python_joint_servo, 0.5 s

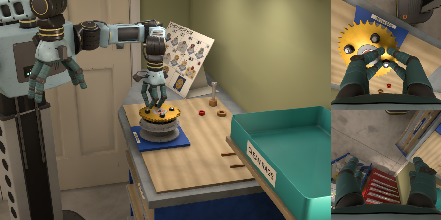R joints 132 16 -126 49 -47 102 114, 560 -192 372, 0 0 -100, 0 100 0, 112, tips 19 -66 131, 19 66 131, -19 66 131, -19 -66 131. L joints 77 75 -73 121 -88 93 -142, 399 285 137, -1 -7 -100, -99 13 0, 2, tips 18 9 130, 19 -9 129, -19 -14 131, -19 16 131. Torso joints 715. Base. Camera 1507 -717 785, -66 63 -41, 69 72 0
right.servo_j([2.304, 0.288, -2.200, 0.850, -0.817, 1.782, 1.987])
right.gripper.move(0.112)
right.move_thumb(0.019, -0.066, 0.131)
right.move_index(0.019, 0.066, 0.131)
right.move_middle(-0.019, 0.066, 0.131)
right.move_ring(-0.019, -0.066, 0.131)
left.servo_j([1.342, 1.318, -1.273, 2.114, -1.527, 1.617, -2.481])
left.gripper.move(0.002)
left.move_thumb(0.018, 0.009, 0.130)
left.move_index(0.019, -0.009, 0.129)
left.move_middle(-0.019, -0.014, 0.131)
left.move_ring(-0.019, 0.016, 0.131)
torso.move(0.715)
base.move(0.000, 0.000, 0.000)

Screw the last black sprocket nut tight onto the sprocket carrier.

right.servo_j([2.301, 0.285, -2.200, 0.844, -0.818, 1.784, 1.985])
left.servo_j([1.331, 1.318, -1.263, 2.112, -1.518, 1.637, -2.785])
left.gripper.move(0.000)
left.move_thumb(0.019, 0.007, 0.129)
left.move_index(0.019, -0.006, 0.128)
left.move_middle(-0.019, -0.006, 0.128)
left.move_ring(-0.019, 0.006, 0.128)
